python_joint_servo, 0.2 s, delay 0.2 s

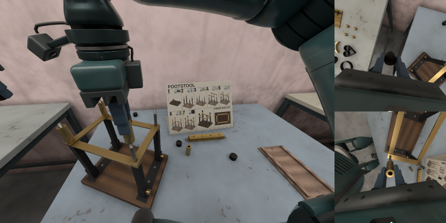R joints 131 9 -88 97 131 -94 -1, 302 37 356, 0 -1 -100, 100 0 0, 21. L joints 112 61 -80 83 81 -105 18, 513 433 357, 34 16 -93, 2 -99 -16, 31. Torso joints 275. Base. Head -10 34. Camera 117 -15 502, 82 -14 -56, -17 -98 0
right.servo_j([2.282, 0.166, -1.531, 1.690, 2.285, -1.637, -0.010])
right.gripper.move(0.021)
left.servo_j([1.959, 1.073, -1.396, 1.455, 1.415, -1.837, 0.318])
left.gripper.move(0.031)
torso.move(0.275)
base.move(0.000, 0.000, 0.000)
head.move(-0.175, 0.594)

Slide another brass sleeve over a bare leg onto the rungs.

right.servo_j([2.254, 0.169, -1.546, 1.737, 2.255, -1.597, 0.013])
right.gripper.move(0.000)
left.gripper.move(0.001)
head.move(-0.173, 0.595)
